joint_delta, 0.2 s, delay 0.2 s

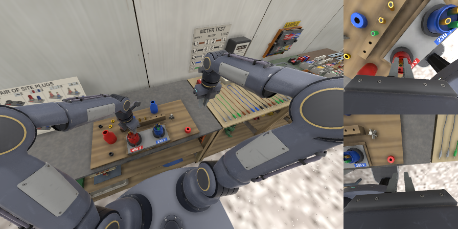R joints 11 1 8 101 -21 78 1, 370 -313 249, 0 0 -100, 0 -100 0, 17. L joints -27 32 -3 104 -20 55 -17, 423 65 117, 0 0 -100, -81 -58 0, 11. Torso joints 531. Base. Camera 43 -27 678, 58 -21 -78, -34 -94 0

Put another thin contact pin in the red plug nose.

L500501500501500498500515 B500500500
